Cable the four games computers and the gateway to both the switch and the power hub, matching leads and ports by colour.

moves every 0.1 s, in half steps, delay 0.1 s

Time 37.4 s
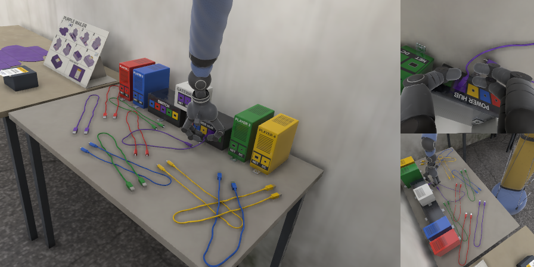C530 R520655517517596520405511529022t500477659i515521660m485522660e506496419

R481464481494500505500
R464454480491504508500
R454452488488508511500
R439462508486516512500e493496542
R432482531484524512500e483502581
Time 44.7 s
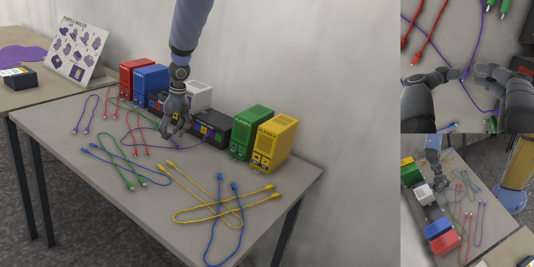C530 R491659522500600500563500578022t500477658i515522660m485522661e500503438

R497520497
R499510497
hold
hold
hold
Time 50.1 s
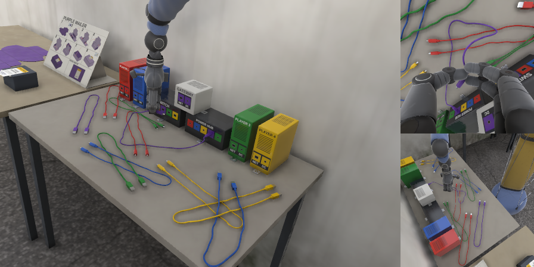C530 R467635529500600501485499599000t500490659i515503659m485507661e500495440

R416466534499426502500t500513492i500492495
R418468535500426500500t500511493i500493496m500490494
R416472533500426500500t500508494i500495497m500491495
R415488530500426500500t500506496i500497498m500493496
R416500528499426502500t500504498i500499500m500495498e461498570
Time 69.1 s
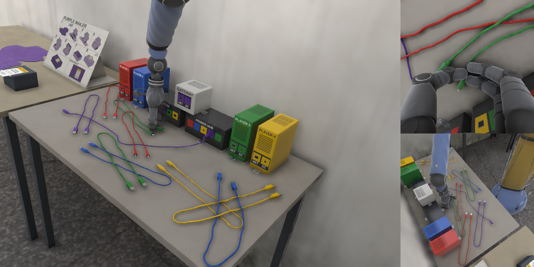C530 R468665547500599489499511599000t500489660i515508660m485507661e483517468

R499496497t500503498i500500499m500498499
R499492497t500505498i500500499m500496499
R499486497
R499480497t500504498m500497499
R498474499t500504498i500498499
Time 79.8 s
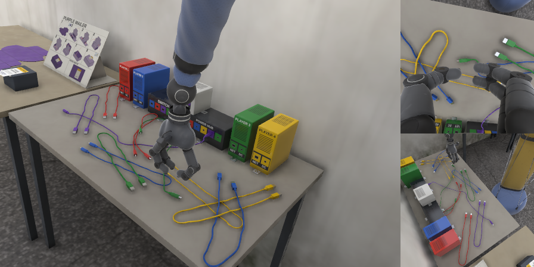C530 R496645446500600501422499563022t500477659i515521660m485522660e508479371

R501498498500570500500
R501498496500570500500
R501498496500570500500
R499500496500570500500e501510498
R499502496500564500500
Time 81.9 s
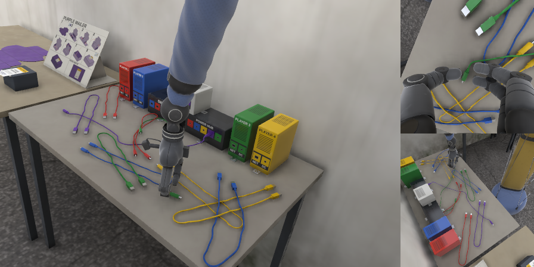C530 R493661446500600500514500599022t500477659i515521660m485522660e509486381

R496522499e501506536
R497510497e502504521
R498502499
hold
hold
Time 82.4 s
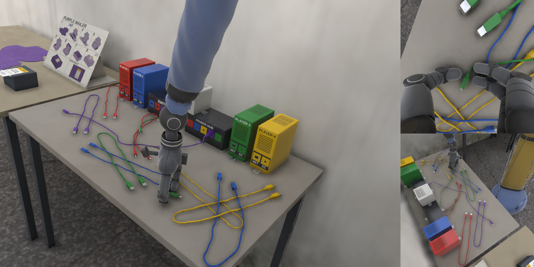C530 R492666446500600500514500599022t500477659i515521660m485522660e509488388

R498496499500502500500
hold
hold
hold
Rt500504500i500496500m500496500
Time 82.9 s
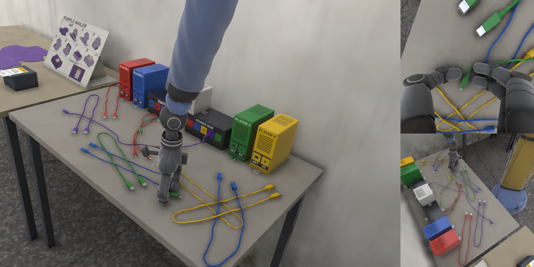C530 R492666446500600500515500599022t500477659i515521660m485522660e509488388

Rt500505500i500495500m500495500
Rm500495500
Rt500503500i500495500m500495500
Rt500503500i500495500m500495500
Rt500503500i500495500m500495500
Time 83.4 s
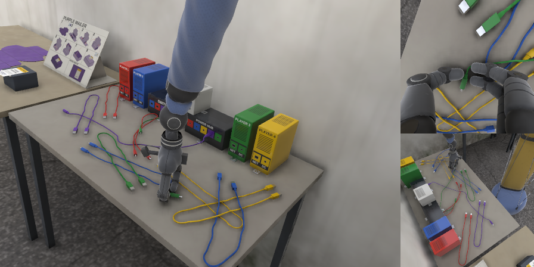C530 R492666446500600500515500599011t500482659i515516660m485516660e509488388

Rt500504500i500495500m500495500
Rt500504500i500495500m500495500
Rt500504500i500495500m500495500
Rt500504500i500495500m500495500
Rt500499500i500495500m500500499
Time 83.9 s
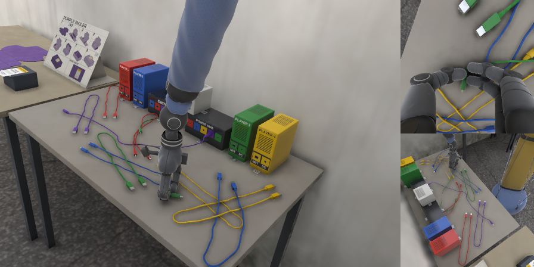C530 R492666446500600500515500599000t500487659i515509660m485509660e509488388

Ri500495500m500501500
Rt500504498i500498499m500497499
Rt500506497i500499498
Rm500496498
Rm500497499
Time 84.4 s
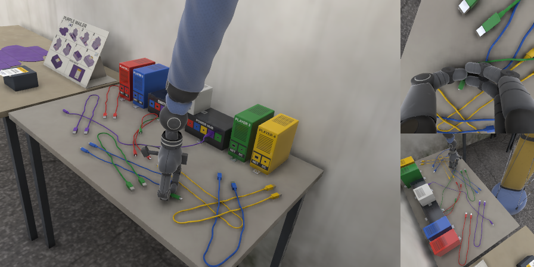C530 R492666446500600500515500599000t500489659i515505659m485507660e509488388

Rt500503498
Rt500504498i500499500m500496498
Ri500498500
Ri500498499
Rt500505497i500498499m500495497
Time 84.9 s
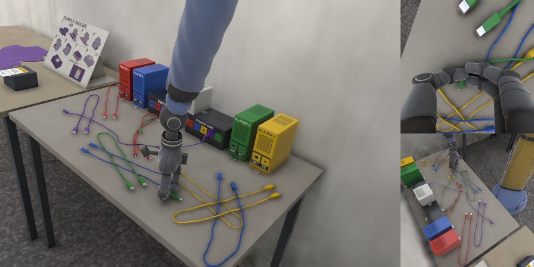C530 R492666446500600500515500599000t500490658i515504659m485507660e509488388

Ri500498499m500494497
Rt500506497i500497499
Rt500503498i500499500m500496498
R499494497t500502499i500500501
R499490497
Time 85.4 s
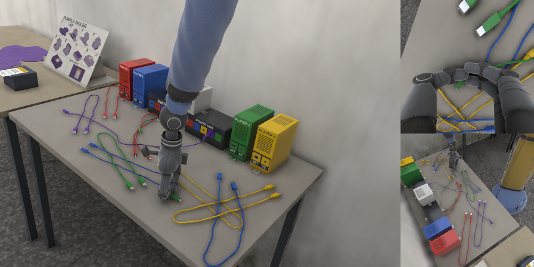C530 R492666446500600500515500599000t500491658i515503659m485507660e509488388

R499482497
R496476499
R497470497i500499499
R499464497
R499460497t500503498m500495498
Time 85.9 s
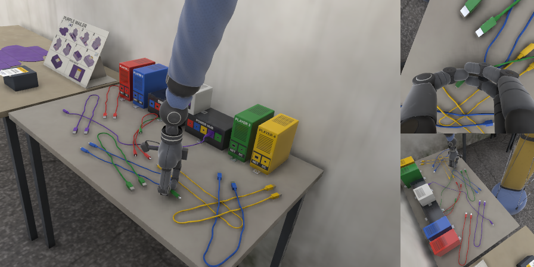C530 R492661446500600500515500599000t500491658i515504659m485507660e509486384

R498462499t500504498i500498499
R498470499m500495497
R498478499t500505498m500495497
Rt500505497i500497498m500494496
Rt500506497
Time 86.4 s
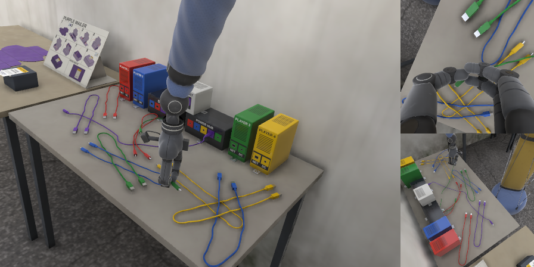C530 R492653446500600500515500599000t500492658i515504659m485506661e509483378

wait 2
Rm500493496
hold
R500494500501496498500
R507492504503488499500
R517486512503476499500
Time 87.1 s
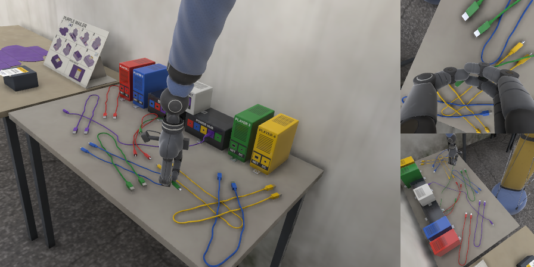C530 R493653447500600500513500599000t500492658i515503658m485506661e509483378

R528480519503464497500
R537474528504450495500t500506496i500496498e500502494
R546470533504440495500t500507496i500495498m500491495
R551468537504436493500t500509494i500494497m500490494
R555472538505434491500t500510493i500493496m500489493
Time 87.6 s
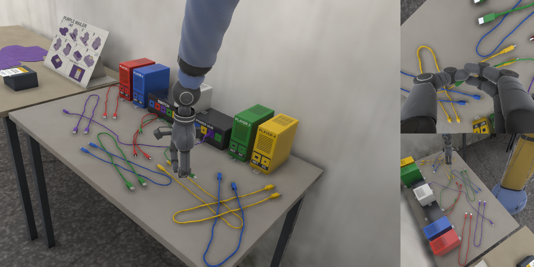C530 R503648453503600504472497596000t500492658i515503658m485506661e508482376

R554480540505434491500t500511493i500492496m500488493
R556488541503432490500
R556498541502432488500t500512492i500492495m500487492
R556504541502432488500i500492495e503512530
R556508541502434488500t500513492i500491495e503516530
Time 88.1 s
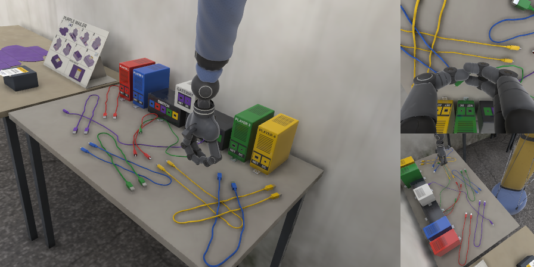C530 R518645464507599509422500563000t500493658i515502658m485506661e509480379

R557510539500434485500t500513491m500486491e503520537
R553514538500440485500
R549520536500448487500
R542522534500462492500
R531522529502476494500
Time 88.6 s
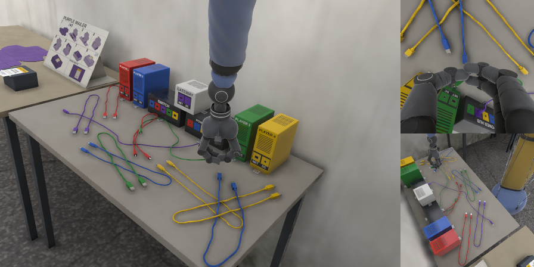C530 R532650475511598514402509515000t500493658i515501658m485506661e509484387

R519518519501488496500
R511512512t500512492i500492495m500487492
R505504506t500509494i500495497m500490494
R500500500t500506497i500497499m500492496
hold
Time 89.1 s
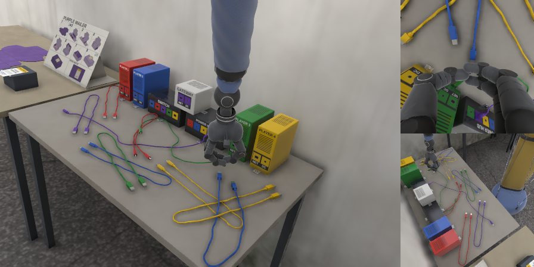C530 R537654479512598515401511507000t500493658i515502659m485506661e509487393

hold
hold
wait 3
R488494490
R476492478497500501500
R456488459495500503500
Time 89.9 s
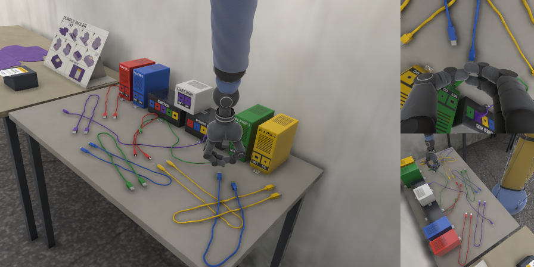C530 R536654478512598515401511507000t500492659i515502659m485506662e509487393

R438486445494500505500
R420486427492500506500
R410490419491500508500t500507495i500496497
R407498416491500510500t500507496i500496498e499490470
R406508418491500510500t500508495i500495497m500491494e499498477
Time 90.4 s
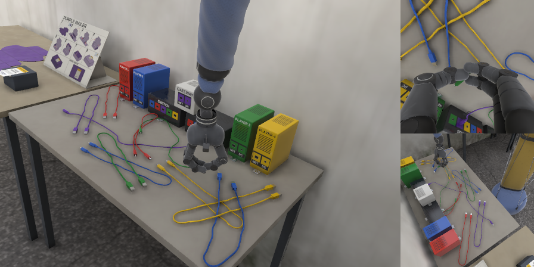C530 R517652462508599508400507507000t500492658i515502659m485506662e509482384

R413520422491500510500t500509494i500494496m500490493
R420528427491500508500i500495497m500490494
R437536440492500506500i500494497
R452538458494500505500t500506496i500497498m500492495
R472536476t500507496i500496498
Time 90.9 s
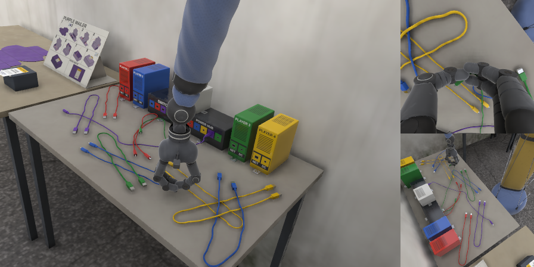C530 R497659444502600501400502506000t500492658i515502659m485506662e509481382

R489530488
R497520497499500502500
R499510497
R499502497t500504497i500498499m500494496
Rt500503498i500499499m500495497
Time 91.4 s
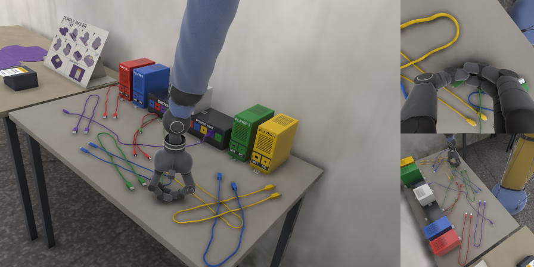C530 R495666442500600500400500506000t500492658i515502659m485506661e509484387

hold
hold
Rt500501499i500501500m500497498
Rt500495500i500508501m500505499
Rt500488501i500514501m500513499
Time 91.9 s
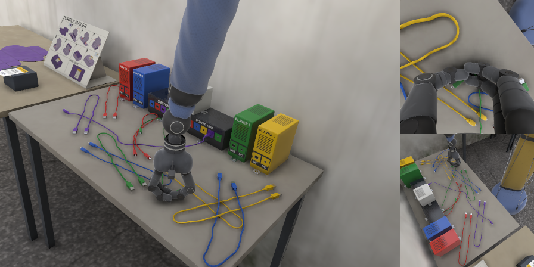C530 R495666442500600500400500506000t500492658i515503659m485506661e509485387

Rt500485502i500517501m500513499
Rt500488500m500515500
Rt500495499i500507500m500508500
Rm500504500
hold
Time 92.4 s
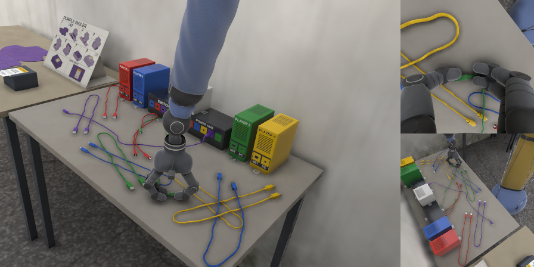C530 R495666442500600500400500506022t500477658i515521660m485522660e509485387

hold
hold
hold
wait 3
R499494497
R499488497
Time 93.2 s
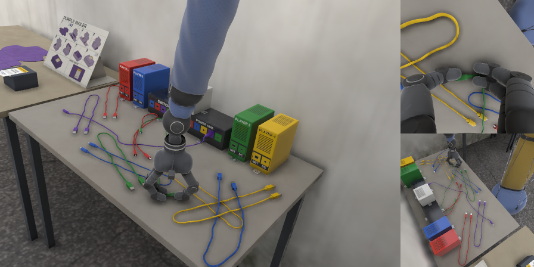C530 R495666442500600500400500506022t500477658i515521660m485522660e509485387

R498476499
R498464499
R498448499
R498434506
R499432510e496480459
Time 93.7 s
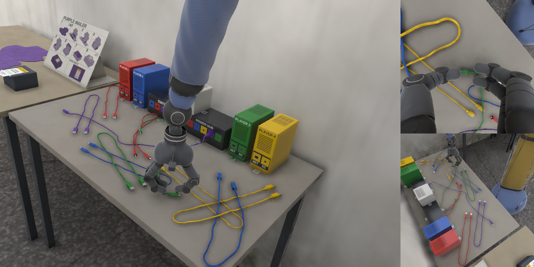C530 R495657442500600500400500506022t500477658i515521660m485522660e509481382

R497440516e496492472
R499456516
R500474515
R501488511
hold
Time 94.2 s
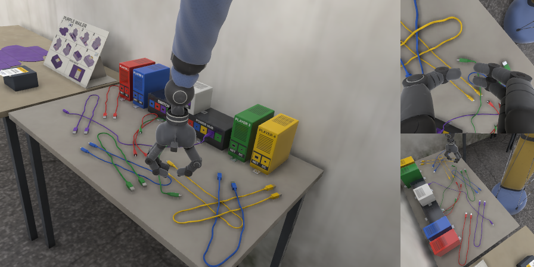C530 R495646446500600501400500506022t500477658i515521660m485522660e508477374

hold
R496496499
hold
hold
hold
R499498497500508500500
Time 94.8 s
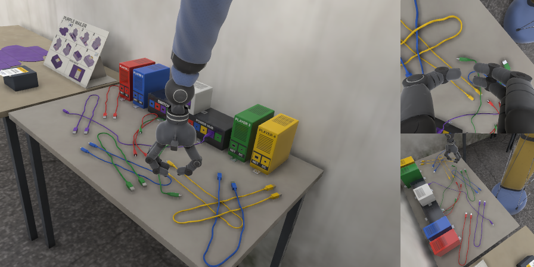C530 R495646447500600500400500506022t500477658i515521660m485522660e508477375

R499498497500516500500
R499496497500532500500
R501494496500546500500
R501494496500558500500
R499496496500566500500e500508494
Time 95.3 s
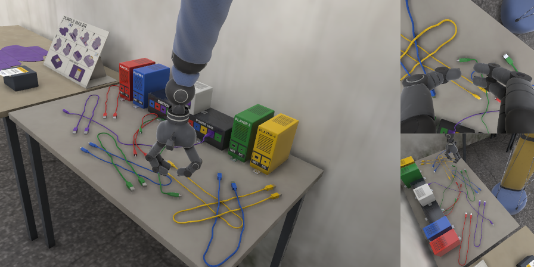C530 R496646446500600500404500527022t500477658i515521660m485522660e508477374

R499498497500570500500
R501498498501572498500
R501500498498572499500
R499502497498570499500e501508503
R499502497500564500500
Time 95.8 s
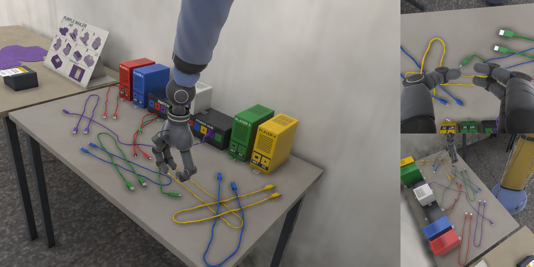C530 R496646446500600500438500578022t500477658i515521660m485522660e508478373

R499500497501554498500
R499498497500540500500
R499498497500524500500
R499498497500512500500
hold
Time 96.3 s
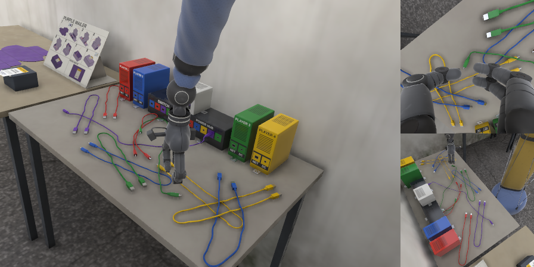C530 R496647446500600500476500597022t500477658i515521660m485522660e508479373

R498496499
hold
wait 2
R494506498
R490518497
R484534497e504522526
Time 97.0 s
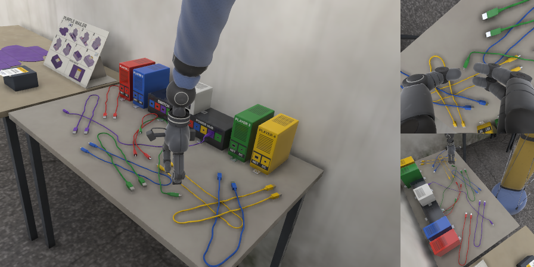C530 R496648445500600500478500598022t500477658i515521660m485522660e508479373

R480546496
R478554495
R481554494
R489544496
R494532498
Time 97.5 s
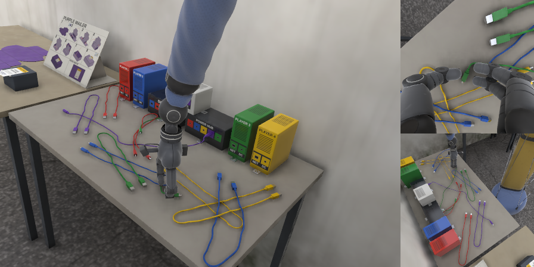C530 R492661445500600500478500598022t500477658i515521660m485522660e509484383

R497522497
R497512497
R498502499
hold
hold
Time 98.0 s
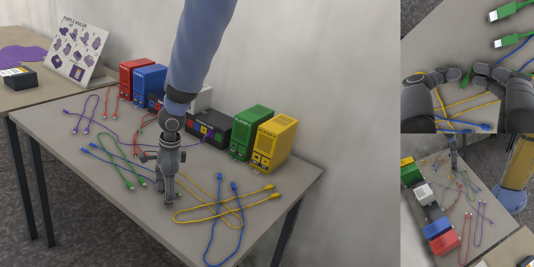C530 R491666445500600500478500598022t500477658i515521660m485522660e509487388

hold
Rt500506500i500495500m500495500
R497496501
Ri500495500
Rt500503500i500495500m500495500
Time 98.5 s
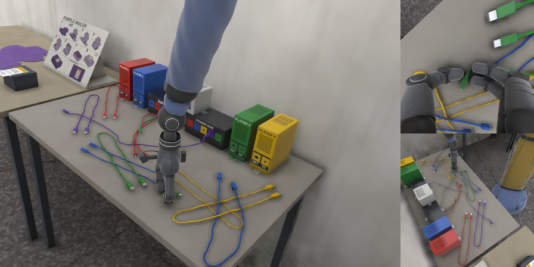C530 R491666445500600500478500598014t500482658i515518660m485518660e509487388

Rt500502500i500495500m500495500
Rt500503500i500495500
Rt500503500i500495500m500495500
Rt500504500i500495500m500495500
Rt500504500i500495500m500495500
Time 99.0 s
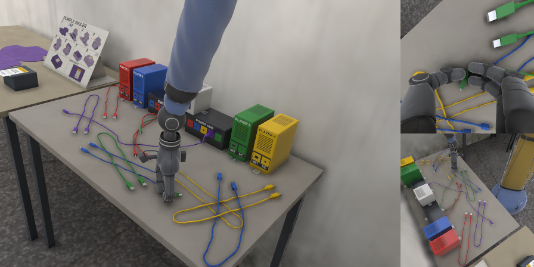C530 R491666445500600500478500598003t500486659i515511660m485512660e509487388

Rt500504500i500495500m500495500
Rt500499500i500495500m500499500
Rt500501499i500499499
Rt500507496i500495497m500495497
Rt500513493i500492495m500490495
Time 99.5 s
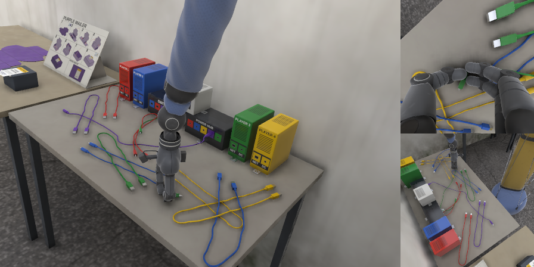C530 R491666445500600500478500598000t500488659i515505660m485508660e509487388

R499494497t500515490i500490493m500488493
R499490497t500511493i500492496m500490495
R497484497t500509494i500495497m500491495
R496480499t500506496i500497499m500493497
R498472499t500504498i500499500m500495498
